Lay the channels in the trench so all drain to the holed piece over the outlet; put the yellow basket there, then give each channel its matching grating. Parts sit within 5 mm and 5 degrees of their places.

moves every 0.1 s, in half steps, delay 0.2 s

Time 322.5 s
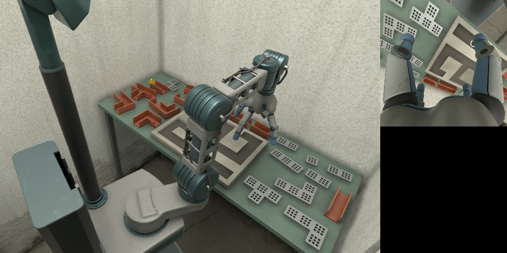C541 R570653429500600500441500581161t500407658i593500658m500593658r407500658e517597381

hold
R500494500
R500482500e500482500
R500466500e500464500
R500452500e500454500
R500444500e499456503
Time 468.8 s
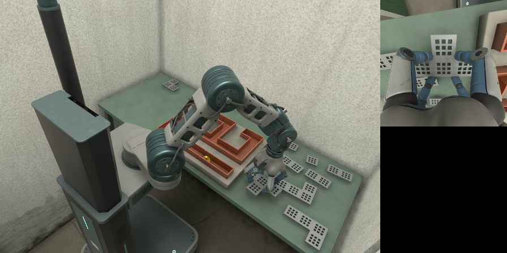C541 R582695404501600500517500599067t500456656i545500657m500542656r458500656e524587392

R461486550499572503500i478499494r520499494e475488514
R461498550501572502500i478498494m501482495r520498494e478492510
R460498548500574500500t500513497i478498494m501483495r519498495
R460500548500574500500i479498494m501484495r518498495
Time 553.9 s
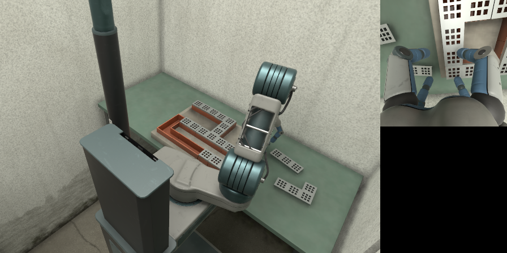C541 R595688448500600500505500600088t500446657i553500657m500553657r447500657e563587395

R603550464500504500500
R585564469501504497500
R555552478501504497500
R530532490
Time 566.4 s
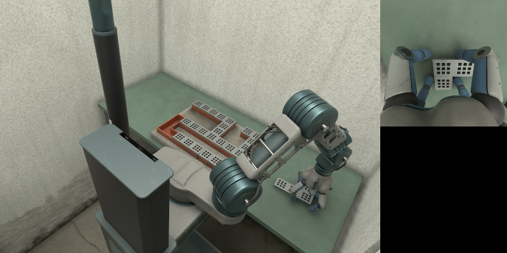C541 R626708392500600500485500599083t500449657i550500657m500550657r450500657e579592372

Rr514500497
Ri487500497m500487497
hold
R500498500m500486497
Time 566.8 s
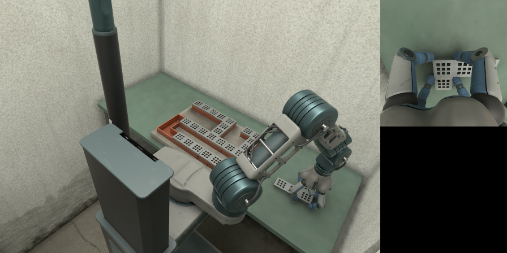C541 R626708392500600500485500599068t500459656i544500656m500545657r456500656e579593372

R500488500
R497472502499502498500
R479448511500508500500
R458428523500516500500i488501497r511501497
R430424539500524500500i488501497r511501497
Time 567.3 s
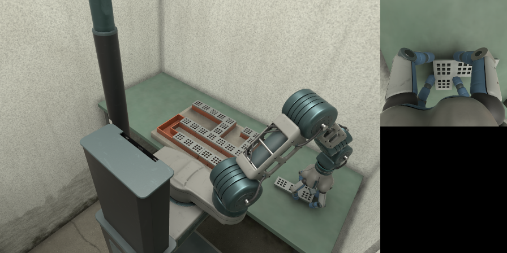C541 R626704392501600500487500599068t500459656i543500656m500545657r457500656e575589371

R408432553500530500500i489501497m500485496r511501497
R395456562499534503500i489501497r511501497
R390480562499536503500i489501497r511501497
R388494563501536502500i489501497r511501497
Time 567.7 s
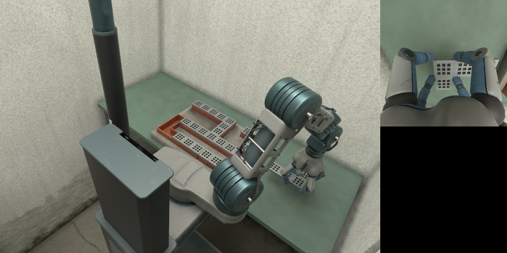C541 R610690401502600500505500600068t500459656i543500656m500545657r457500656e558581370

R388498563501536502500i489502497r511502497
R388500563501536502500i489502497r511502497
R389500565501536502500i489502497r511502497
R388500563502536503500i489502497r511502497
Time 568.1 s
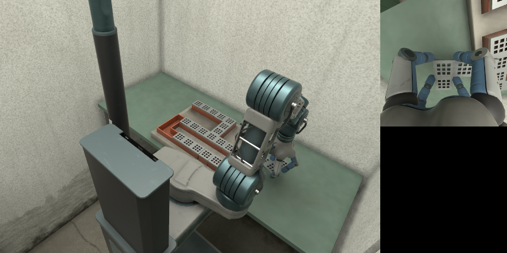C541 R587688414501600499532500595068t500459656i543500656m500545657r457500656e549578371

R387500564501536504500i489502497r511502497
R387500564499536503500i489502497r511502497e492504529
R388500566501536502500i489503497r511503497e489506538
R385500561501536502500t500502500i489503497r511503498
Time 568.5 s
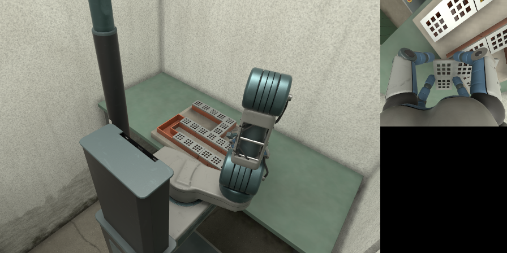C541 R563688427501600499556500583068t500459656i543500656m500545657r457500656e548578375

R388500566502534503500i489503497r511503498
R389500565501534502500i489503497r511503497
R387498562501536502500i489503497r511503497
R388498563501536502500i489503497r511503497
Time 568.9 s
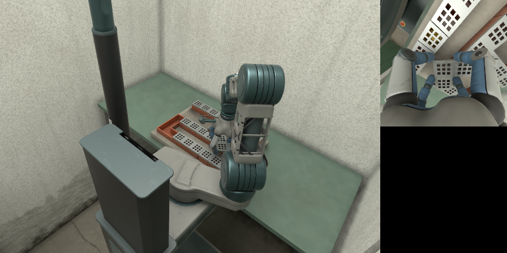C541 R540689441501600499576500565068t500459656i543500656m500545657r457500656e545579386

R389500565501536502500i489503497m500484496r511503497
R388500563503536501500i489503497r511503497
R387500562503536501500i489504498r511504498e460516578
R390500562503536501500i489504498r511504498e457516581
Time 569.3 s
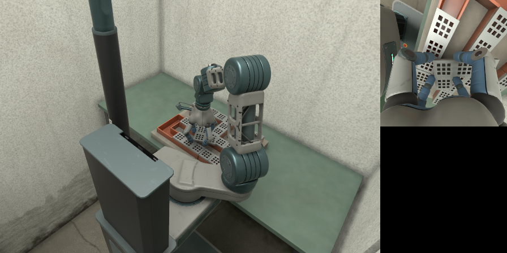C541 R516688454500600499590500543068t500459656i543500656m500545657r457500656e538582402

R393500563501534502500i489504498r511504498
R402498554501532502500i489504497r511504497
R418498546503530501500i489504497r511504497
R446500531503520501500i489504497r511504497
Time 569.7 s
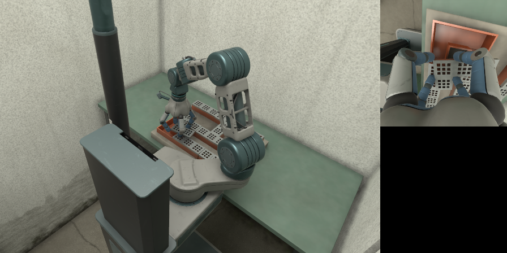C541 R493689467500600499598500519068t500459656i543500657m500545657r457500657e528587419

R472502516501510502500i489504497r511504497
R492502505501504502500t500501499i489504497r511504497
Ri489504497r511504497
Ri489504497r511504497
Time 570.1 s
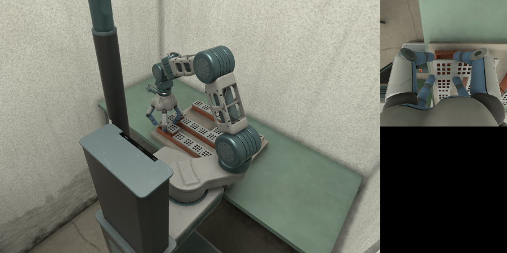C541 R483689472500600499600500506068t500459656i543500657m500545657r457500657e523589424

Ri489504497r510504497
Ri489504497r510504497
Rt500501500i489504497r511504497
Ri489504497r511504497
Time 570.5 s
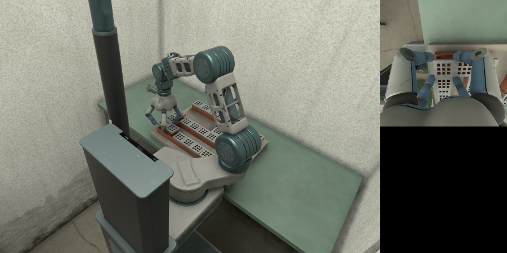C541 R483689472500600500600500506068t500458656i543500657m500545657r457500656e523589424

Ri489505497r511505498
Ri489505497r510505498
R497500499502500499500i489505497r510505498
R496502501502502496500i489505497r511505497
R496508501502502496500i489505497r511505497
R497516499i489505497r511505497
R499518498i489505497r510505498
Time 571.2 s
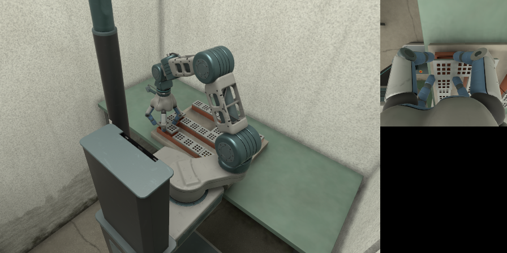C541 R482690473501600500600499505068t500458656i543500657m500545657r457500656e522589424

R500512500i489505497r510505498
R502504499i489505497r510505497
R503502498i489505497r511505497
R502502496i489505497r511505497
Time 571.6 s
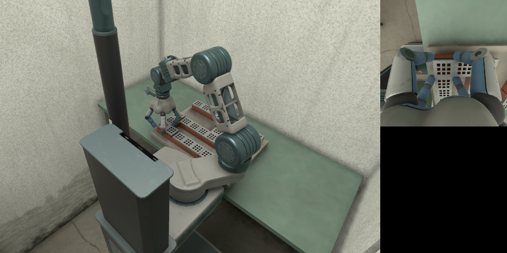C541 R482693473501600501600499505068t500458656i543500657m500545657r457500657e521590425

R500504500i489505497r510505498
R500506500i489505497r510505498
R500506500i489505497r510505498
R500504500i489505497r511505498
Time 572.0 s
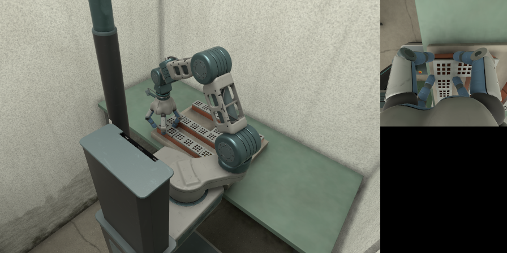C541 R483694472501600501600499505068t500458656i543500657m500545657r457500656e521591425

Rt500500501i489505497r511505498
R500500500i489505497r511506498
Ri489506497r510506497
Ri489506497r510506497
Rt500501499i489506497r510506497
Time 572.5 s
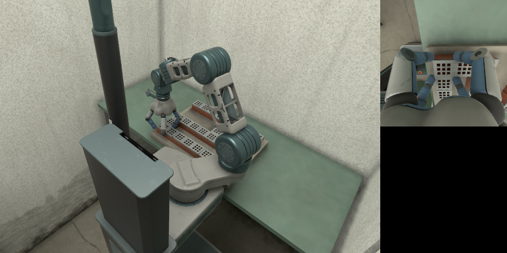C541 R483694472501600501600499505069t500458656i543500657m500545657r456500656e521591425

Ri489506497r510506497
Ri492503498m500488497r508503499
Rt500500501i497501499m500496499r503501499
Rt500499501i501500500m500501500r499500500
Rt500496500i503500500m500503500r497500500
Rt500494500i505500500m500505500r495500500
Rt500492500i508500500m500507500r492500500
Rt500494501i506500501r494500501
Rm500501501r497500501
R500498500
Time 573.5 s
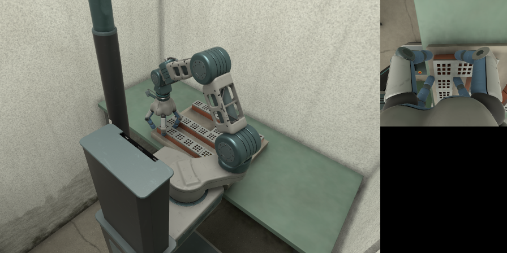C541 R483694472501600501600499505083t500451657i550500657m500552657r450500656e521591425

R502486499
R504470499
R522444497
R544424495t500494500i505500500m500506500r494500500
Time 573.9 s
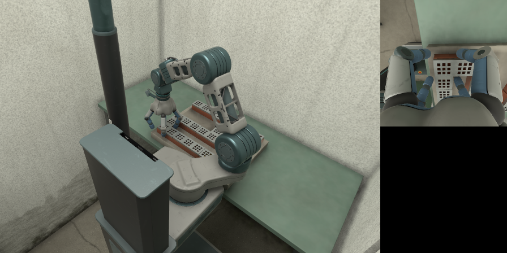C541 R483693472501600501600499505085t500448657i552500657m500552658r448500657e522590424

R574414490498500501500t500482500i517500500m500518500r482500500
R594414487t500483500i517500500
R597414487
R586416489
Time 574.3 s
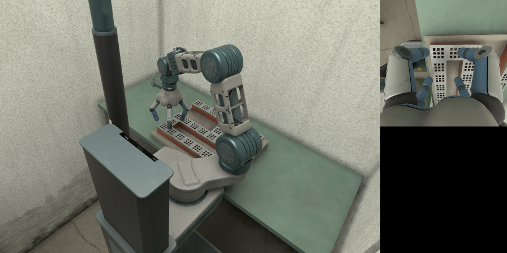C541 R494677471501600501600499505107t500436658i562500658m500562658r438500658e533583414

R559436492498500501500
R533458495
R513480498
hold
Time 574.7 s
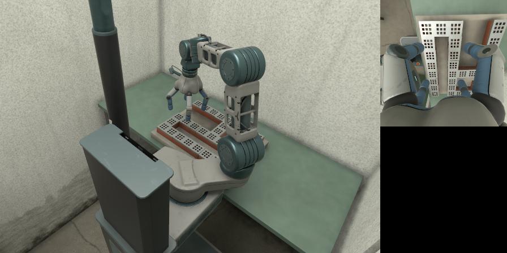C541 R510661469499600501600501505121t500430658i570500658m500569658r431500657e541580405

hold
R498500501
hold
hold
